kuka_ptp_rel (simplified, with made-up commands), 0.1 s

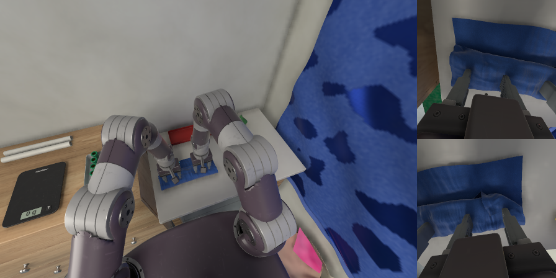R joints -7 41 30 94 0 16 9, 427 -143 40, -1 0 -100, -2 -100 0, 58. L joints -26 54 10 97 0 18 25, 427 9 39, 1 -1 -100, -3 -100 1, 58. Torso joints 733. Base. Head -20 52. Camera 13 -26 825, 58 -21 -79, -34 -94 0

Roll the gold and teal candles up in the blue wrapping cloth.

R: PTP_REL {A1 -0.04, A2 0.45, A3 -0.25, A4 -0.66, A5 -0.01, A6 0.45, A7 0.05}
R: GRIP(58.0)
L: PTP_REL {A1 0.20, A2 0.29, A3 -0.24, A4 -0.60, A5 -0.01, A6 0.53, A7 -0.19}
